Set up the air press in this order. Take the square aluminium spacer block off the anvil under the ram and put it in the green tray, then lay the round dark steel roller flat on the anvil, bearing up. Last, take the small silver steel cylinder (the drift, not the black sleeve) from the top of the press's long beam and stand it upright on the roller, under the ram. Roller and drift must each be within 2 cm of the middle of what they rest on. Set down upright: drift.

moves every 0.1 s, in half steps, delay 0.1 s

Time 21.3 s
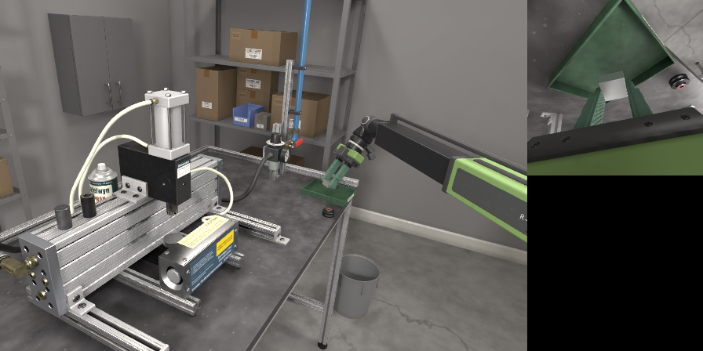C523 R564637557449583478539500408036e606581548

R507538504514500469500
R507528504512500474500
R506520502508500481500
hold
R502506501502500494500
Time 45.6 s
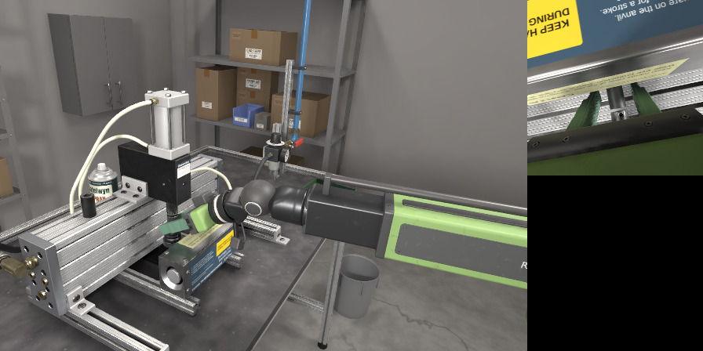C523 R449616440423551540454500411054e524582405

R520482489503498509503
R537470480504500514500
R552460472507500517503
R565454465511506520500
R575454460511514518500
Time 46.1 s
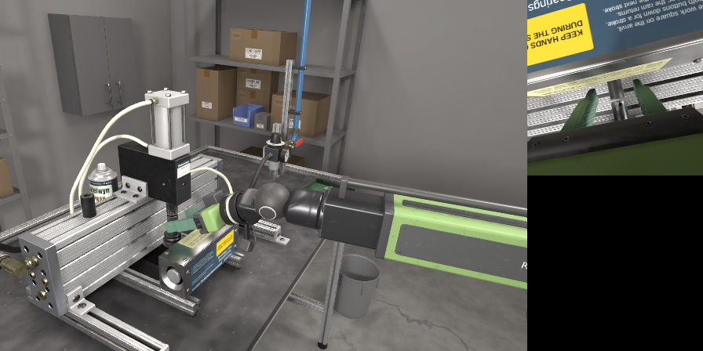C523 R455612437420544541455500411060e531582403

R572460461510526516500
R570470462509536513500
R564476467506542508500
R564480469506544508500
R561480472505540506500
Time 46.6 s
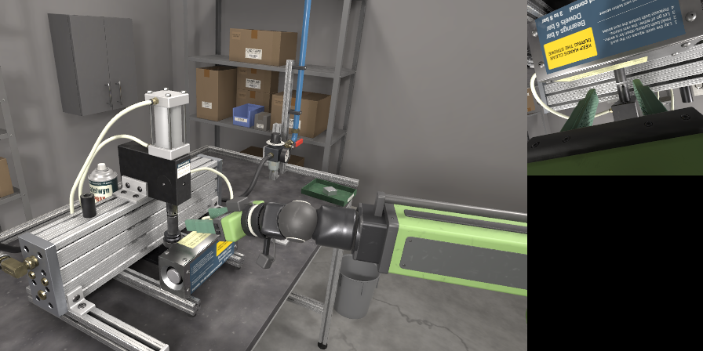C523 R469606429426534558438500421060e543583387

R557484477505536506500
R545488482503528503500
R533492487503520503500
R521496492
hold
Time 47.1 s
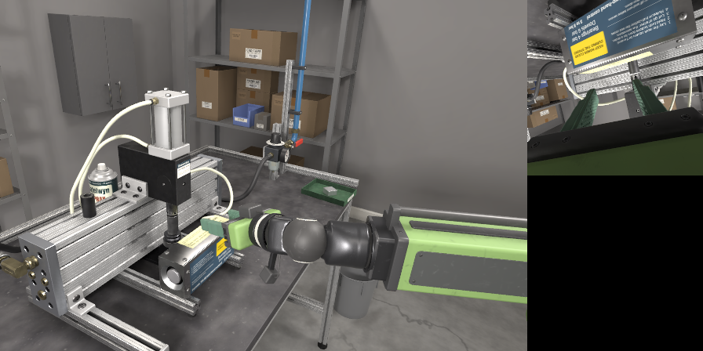C523 R479603425439531573423500436060e545582374

hold
hold
hold
hold
hold
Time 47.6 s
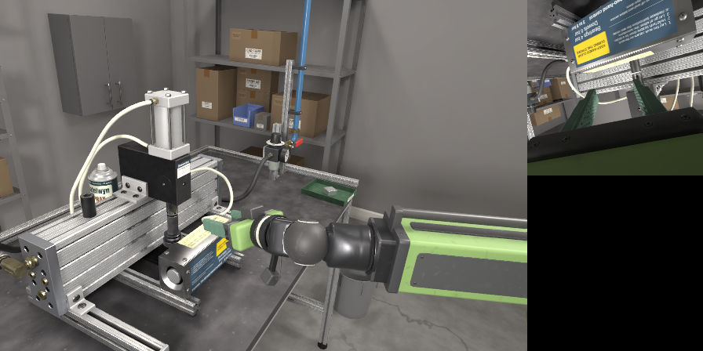C523 R480603424440530574423500437060e545582373

hold
hold
hold
hold
hold
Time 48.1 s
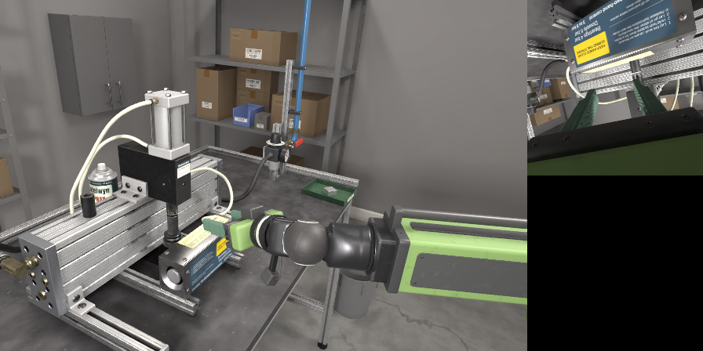C523 R480603424440530574423500437060e545582373

done
